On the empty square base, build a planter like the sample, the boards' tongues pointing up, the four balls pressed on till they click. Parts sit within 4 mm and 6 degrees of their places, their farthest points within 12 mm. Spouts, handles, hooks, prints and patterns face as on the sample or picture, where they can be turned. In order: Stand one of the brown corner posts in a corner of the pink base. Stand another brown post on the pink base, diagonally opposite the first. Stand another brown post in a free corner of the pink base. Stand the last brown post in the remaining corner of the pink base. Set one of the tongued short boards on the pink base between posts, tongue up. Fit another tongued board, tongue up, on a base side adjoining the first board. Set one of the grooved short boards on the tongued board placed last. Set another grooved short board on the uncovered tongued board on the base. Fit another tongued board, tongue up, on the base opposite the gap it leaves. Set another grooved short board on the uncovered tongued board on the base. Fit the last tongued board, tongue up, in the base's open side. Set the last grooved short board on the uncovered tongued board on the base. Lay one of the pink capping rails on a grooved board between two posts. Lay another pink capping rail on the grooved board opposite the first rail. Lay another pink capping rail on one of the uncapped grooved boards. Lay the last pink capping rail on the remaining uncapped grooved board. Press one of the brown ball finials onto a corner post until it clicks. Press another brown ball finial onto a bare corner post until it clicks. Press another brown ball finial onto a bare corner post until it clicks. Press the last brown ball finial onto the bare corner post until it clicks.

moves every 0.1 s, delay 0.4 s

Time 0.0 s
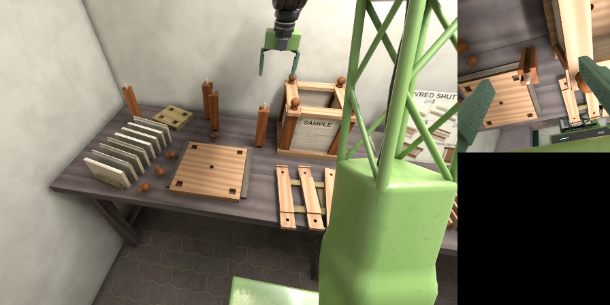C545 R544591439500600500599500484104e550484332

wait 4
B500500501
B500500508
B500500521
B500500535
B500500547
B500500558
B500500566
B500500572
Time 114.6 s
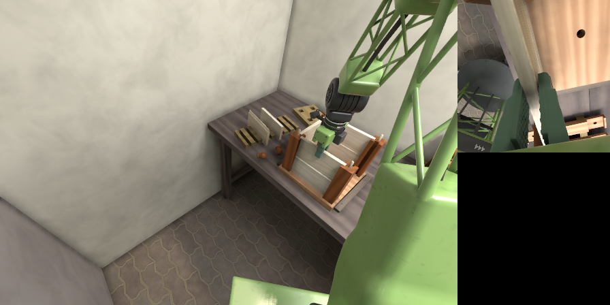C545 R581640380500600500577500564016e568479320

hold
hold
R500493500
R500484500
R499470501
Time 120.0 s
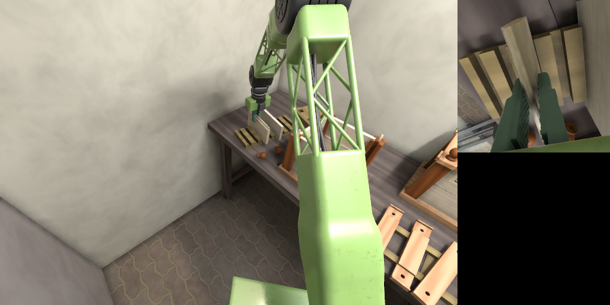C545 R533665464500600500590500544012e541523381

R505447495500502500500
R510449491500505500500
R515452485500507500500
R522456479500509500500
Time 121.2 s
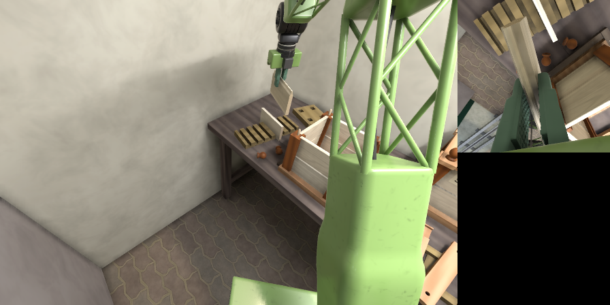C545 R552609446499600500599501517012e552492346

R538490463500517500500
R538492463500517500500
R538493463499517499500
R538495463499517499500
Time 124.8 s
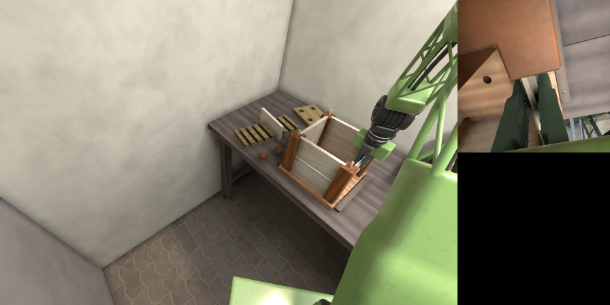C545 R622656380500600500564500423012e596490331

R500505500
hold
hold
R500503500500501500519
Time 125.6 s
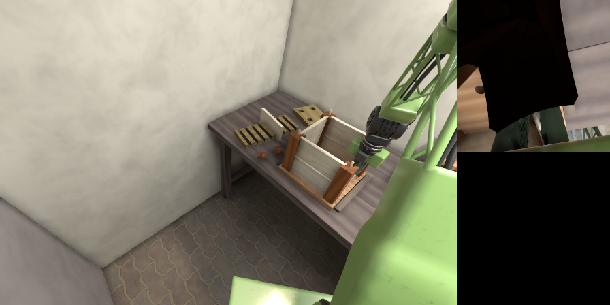C545 R622664380500600500564500423012e600495338

hold
R500493500
R500484500
R500470500
R498459502500499500500
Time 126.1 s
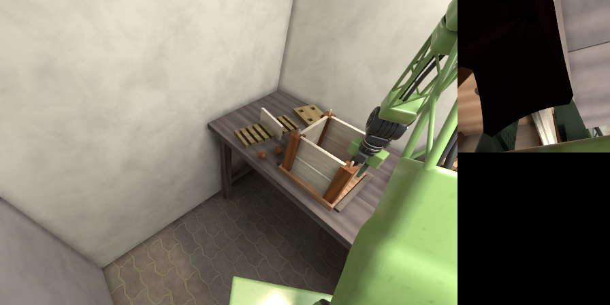C545 R622664380500600500563500423031e600495339

R492453509500495500500
R485453519500491500500
R478460528500488500500
R473468535500485500500
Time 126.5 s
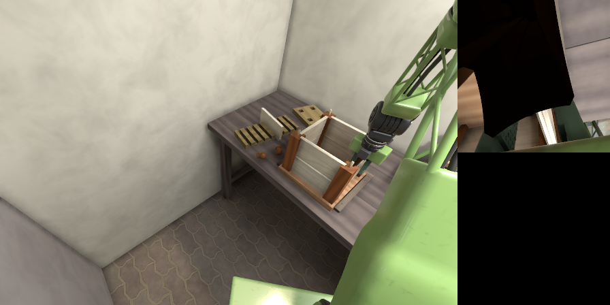C545 R622657380500600500563500423031e597491333

R470476541500482500500
R468481542500481500500
R467485543500481500500
R466488544500481500500
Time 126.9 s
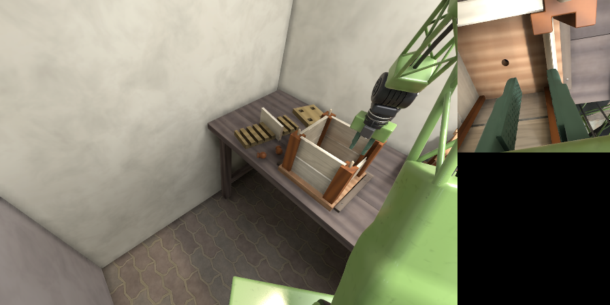C545 R616638388500600500572500431031e586483323

R466490544500481501500
R466492543500481501500
R467494544500480500500
R466496544501480500500
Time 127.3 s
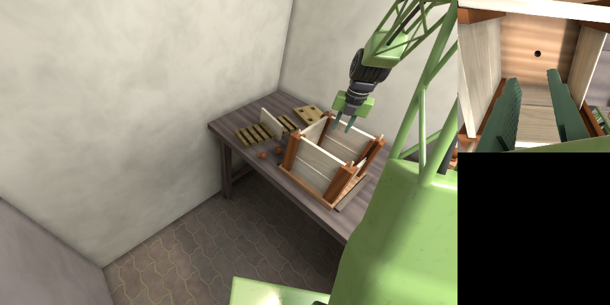C545 R602629406501600500588499453031e577484328

R466499544501481501500
R466500544501481501500
R466505544500481500500
R467509544500481500500
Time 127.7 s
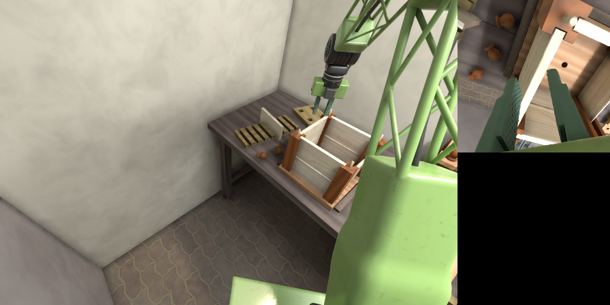C545 R587625424501600499598499481031e570488337

R468516543501481500500
R469522540501482501500
R472532535500484501500
R478540530500487500500
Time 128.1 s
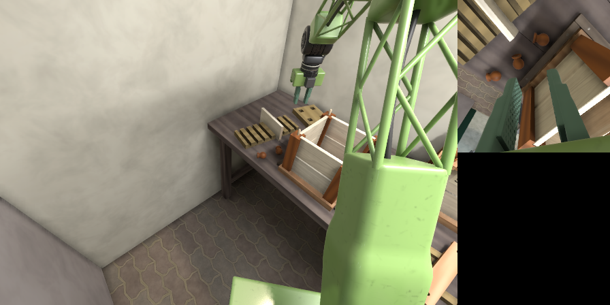C545 R572625443500600499600500510031e563495350

R485544521501491500500
R491543512501495500500
R496533505501498500500
R498521502
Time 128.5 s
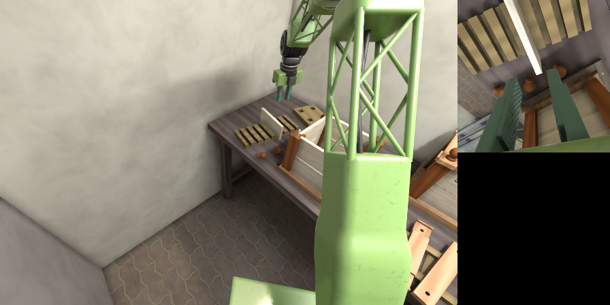C545 R559635460500600499593500536031e557507365

R500509499
hold
hold
hold
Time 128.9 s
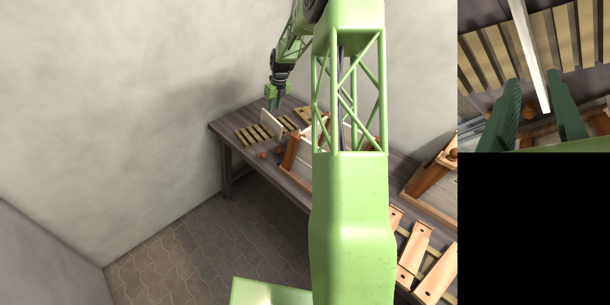C545 R554652467500600500590500544031e554517376

R500506500
R500513500
R500523500
R500528500
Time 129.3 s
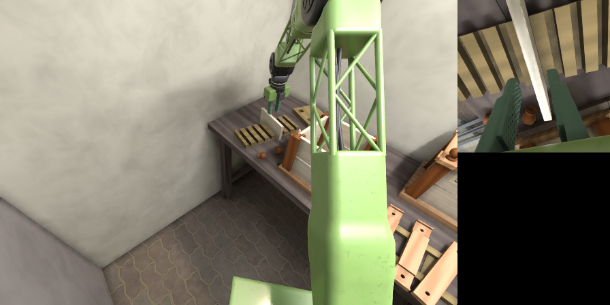C545 R554654467500600500590500544031e554518377

R500526501
R500518501
R500508500
hold
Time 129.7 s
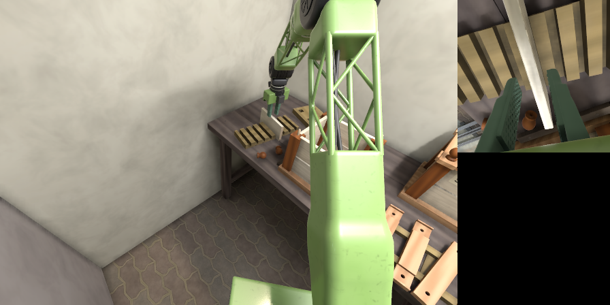C545 R554660467500600500590500544031e554521379

hold
R500500500500500500469
R500500500
hold
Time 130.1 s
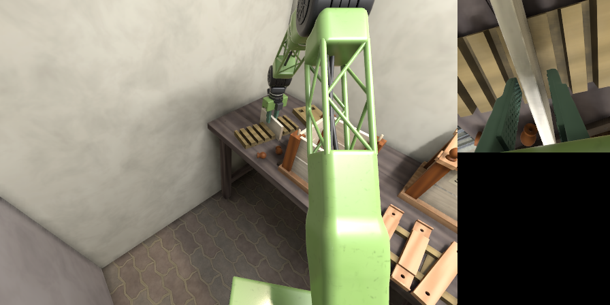C545 R554668467500600500590500544031e554525383

hold
hold
hold
hold
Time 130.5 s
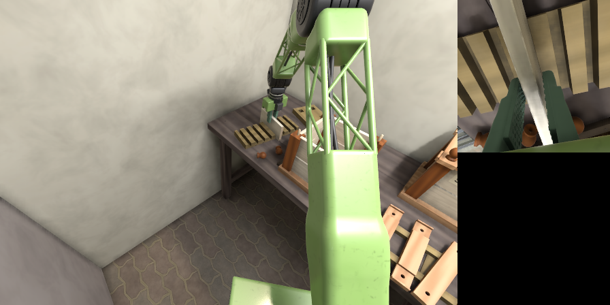C545 R554668467500600500590500544015e554525383

hold
R500493500
R500484500
R500470500
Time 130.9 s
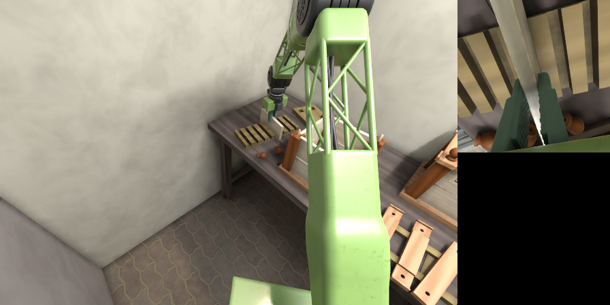C545 R554668467500600500590500544012e554525383

R500458500
R500448499
R501445499
R504446495500502500500
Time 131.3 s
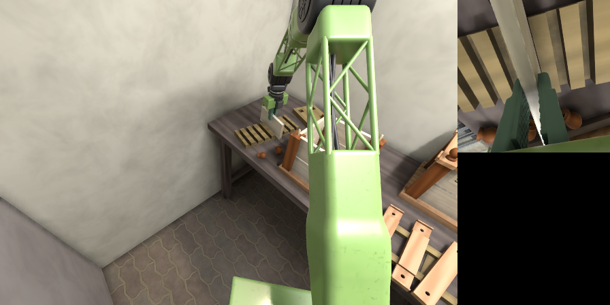C545 R554664467500600500590500544012e554524382

R508448488500505500500
R515453478500509500500
R520459470499512500500
R524465464499515500500
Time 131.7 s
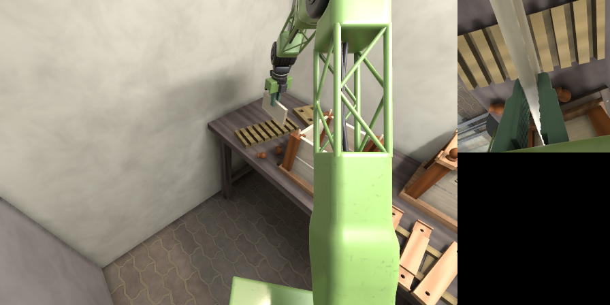C545 R554641466500600500590500544012e554514372

R526470461500517500500
R528474459500517500500
R529477458499517500500
R530480457499518500500
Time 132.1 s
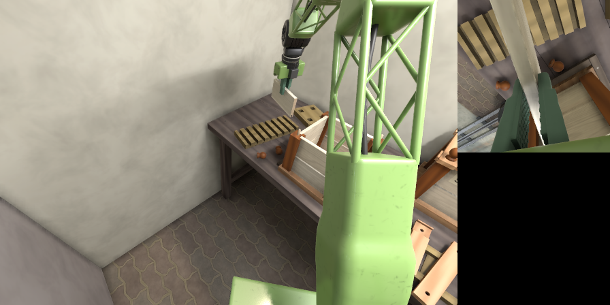C545 R561622456500600500595500530012e557502359

R530482456500519500500
R530483456500519500500
R530485456499519500500
R531486456499519500500
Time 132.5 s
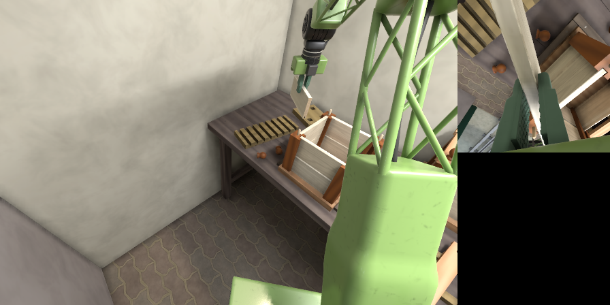C545 R573611438500600500600500504012e563490341

R531488455500519500500
R530489455500518500500
R530491455499518500500
R531494456499519499500
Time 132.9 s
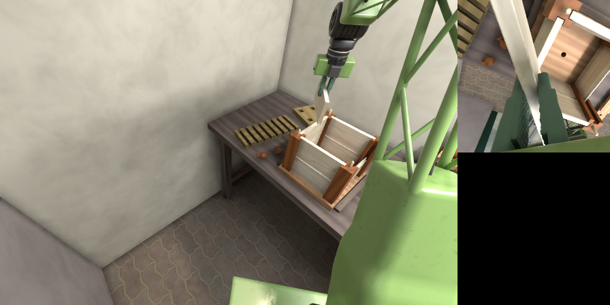C545 R587605419500600500597500476012e568481325

R531498455499519499500
R530503455500519500500
R529511458500518500500
R524522466499514500500
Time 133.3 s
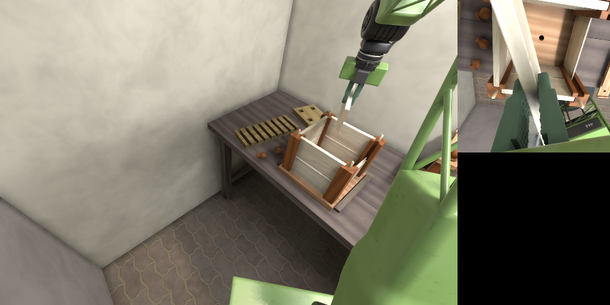C545 R600601400499600500586501450012e571475309

R517529476499510500500
R510526487499506499500
R504518494
R500510499500500500500
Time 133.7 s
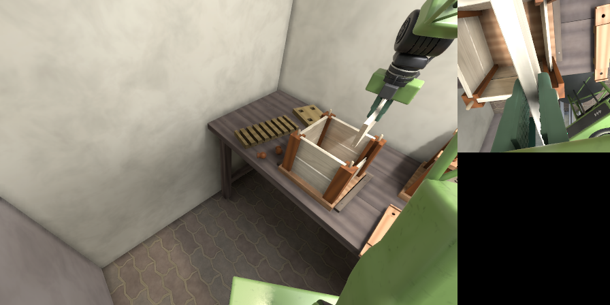C545 R613604381500600501569501428012e574472297

hold
hold
hold
R501504500
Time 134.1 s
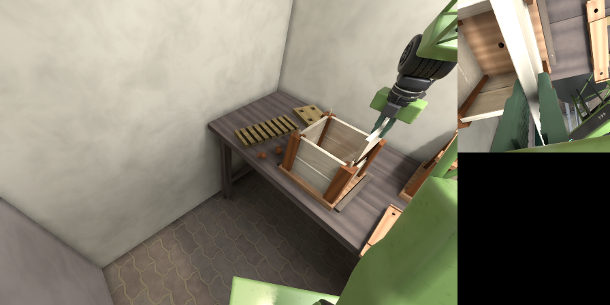C545 R616614376500600499564499423012e578473299

R501509500500501500500
R500512501
R499513500
R500522500
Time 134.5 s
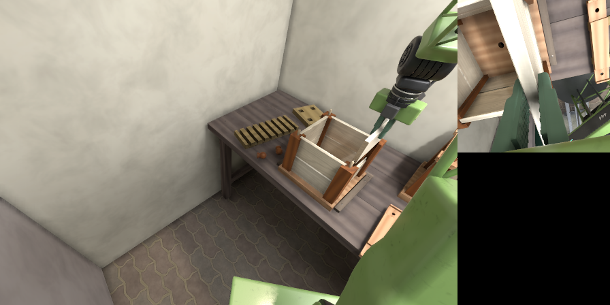C545 R616614376500600500564500423012e578473300

R500532500
R500537500
R500536499
R500528500
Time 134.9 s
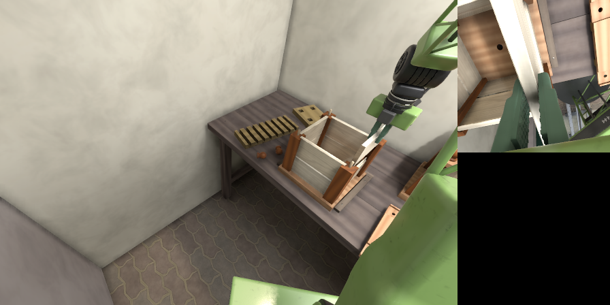C545 R617620376500600500563500423012e580474303

R500519500
R500512500
R500510500
R500506500
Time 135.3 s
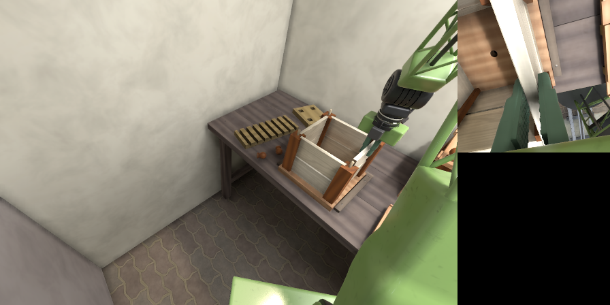C545 R616635376500600500563500423012e585479313

hold
hold
R500503500500500500519
hold
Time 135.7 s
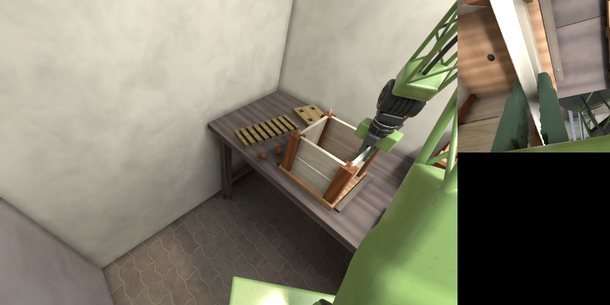C545 R617640376500600500563500423012e588481318

hold
hold
hold
hold
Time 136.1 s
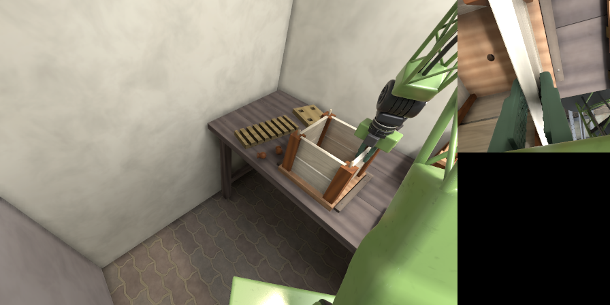C545 R617641376500600500563500423021e588481318

hold
R500493500
R500485500
R499473499
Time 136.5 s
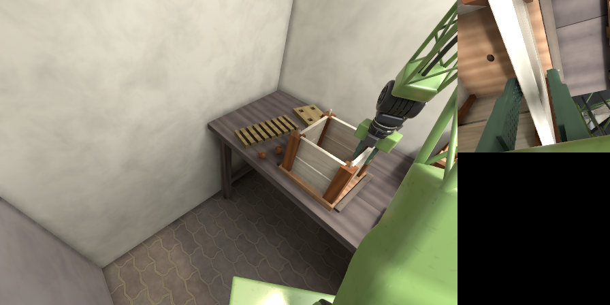C545 R617641376500600500563500423031e588481319

R500466500
R500470500
R500480500
R500491501
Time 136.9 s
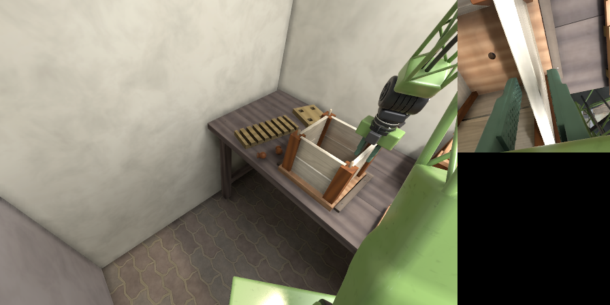C545 R616636376500600500563500423031e587480316

R500497500
hold
hold
hold
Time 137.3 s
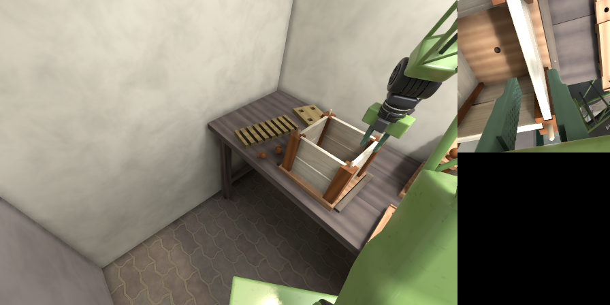C545 R616625376500600500563500423031e582476307

B496504494
B489510485
B480517474
B472523464
B465529454
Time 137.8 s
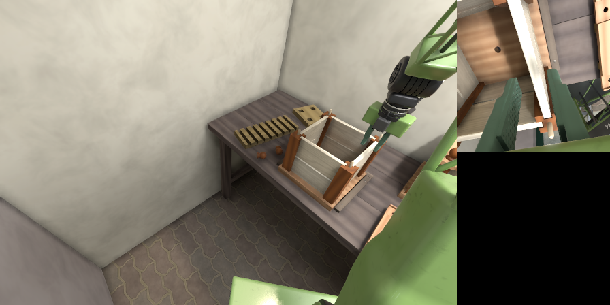C545 R616625376500600500563500423031e582476307

B458532446
B451534441
B447535437
B443534434
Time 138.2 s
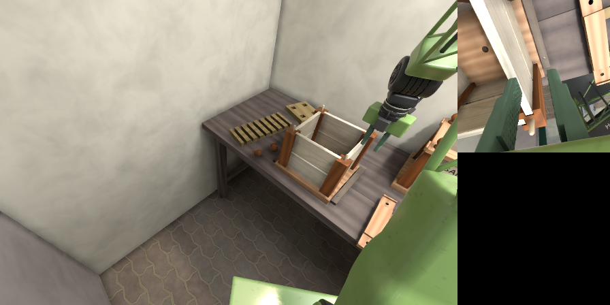C545 R616625376500600500563500423031e582476307

B440531433
B440527434
B442523437
B446518442
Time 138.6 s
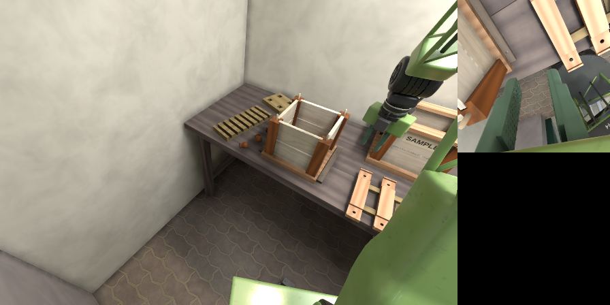C545 R617625376500600500563500423031e582476307

B452513449
B459510458
B468507467
B478504477
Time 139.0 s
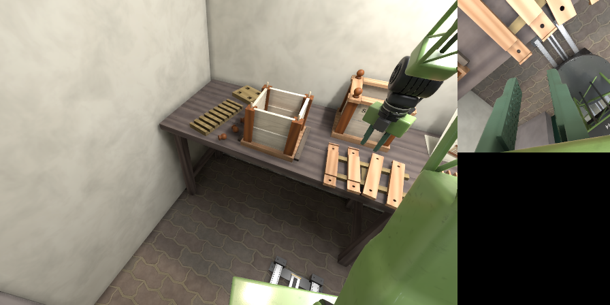C545 R616625376499600500563500423031e582476307

B489501487
hold
hold
hold
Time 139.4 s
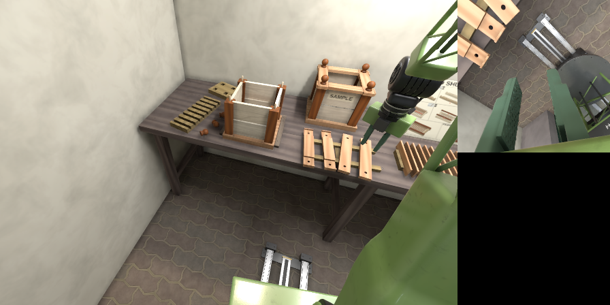C545 R616625376500600500563500423031e582476307

hold
hold
hold
R498503504500499500500
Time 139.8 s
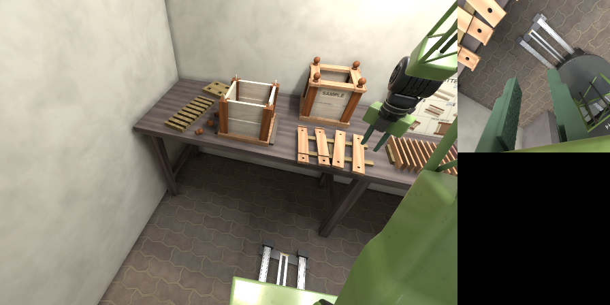C545 R616625376500600500563500423031e582476307

R496507510500497500504
R492514520500494500500
R488519528500491500508
R485524535500489500500
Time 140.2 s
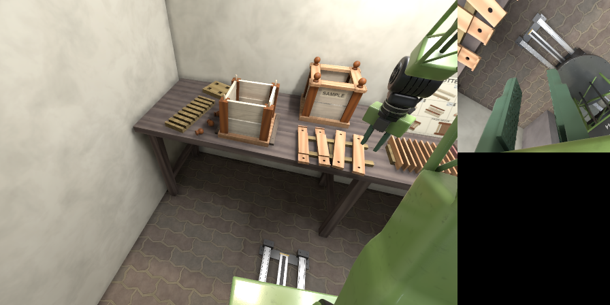C545 R616625376500600500564500423031e582476307

R485527539500488500513
R484528541500488500500
R483528542501487500516
R483528541501487500500
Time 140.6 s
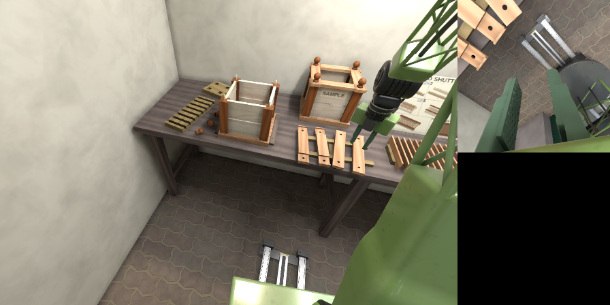C545 R612632386500600500571500430031e583479316

R483528540501488500504
R483528541500488500500
R483528540500487500504
R483529541501487500500
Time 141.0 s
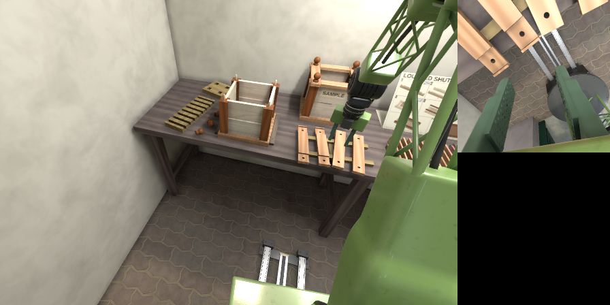C545 R605644403500600500583500445048e583488334

R484527540501488500503
R485525537501489500500
R487522532501490500500
R491515522501493500500
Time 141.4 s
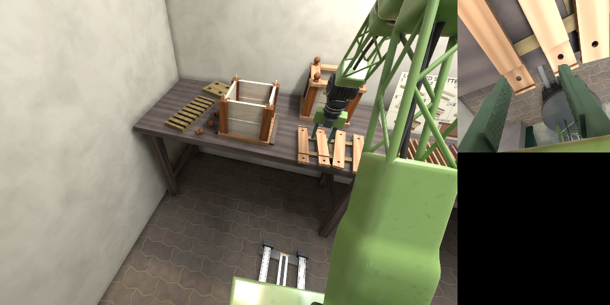C545 R598656421500600499592500461056e581499352

R495509513500496500500
R497503506
hold
R500500500
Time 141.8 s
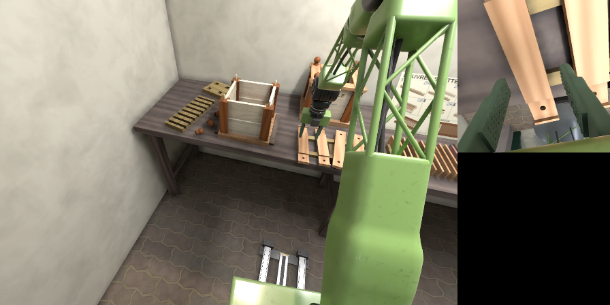C545 R591667436500600500597500476059e578510366

hold
hold
hold
R500505500
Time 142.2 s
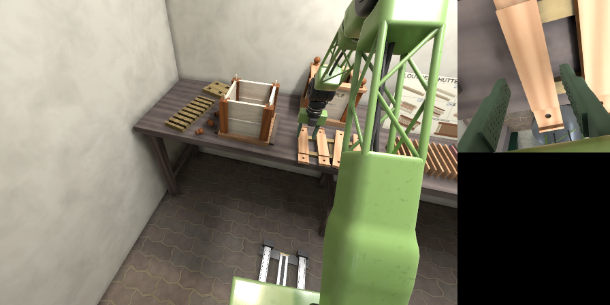C545 R590668438500600500598500479059e577513369

R500511500
R500520500
R500524499
R500522500
R500514500
R500507500
